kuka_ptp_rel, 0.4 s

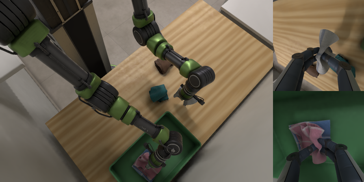R joints -11 31 49 -47 -92 -71, 627 -222 831, 2 -16 -99, 6 99 -16, 0, tips 0 -9 143, 12 6 146, -12 5 146. L joints -12 16 94 15 -108 99, 550 152 941, 6 43 -90, -12 -89 -43, 0, tips 0 11 144, 12 -3 146, -12 -3 147. Torso joints 703. Base. Camera 526 -238 1750, -21 25 -94, 75 66 1

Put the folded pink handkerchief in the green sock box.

R: PTP_REL {A1 -0.61, A2 0.39, A3 -0.84, A4 0.14, A5 -0.14, A6 0.73}
R: GRIP(44.8)
R: SET_thumb({thumb_x 0.0, thumb_y -17.1, thumb_z 2.0})
R: SET_index({index_x 0.0, index_y 16.2, index_z 1.7})
R: SET_middle({middle_x 0.0, middle_y 17.5, middle_z 1.5})
